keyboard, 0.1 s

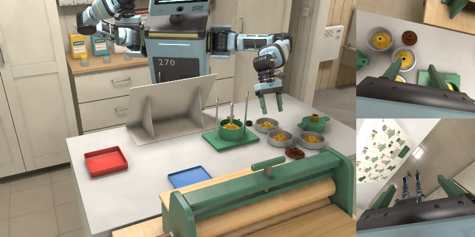R -233 396 1590, 0 100 0, -98 0 18, 110. L 397 636 1329, 16 86 -48, -94 -2 -34, 68. Base. Camera 794, -1 45 89, 100 2 0

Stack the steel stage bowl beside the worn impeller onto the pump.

L> d12 f20 s1 q1
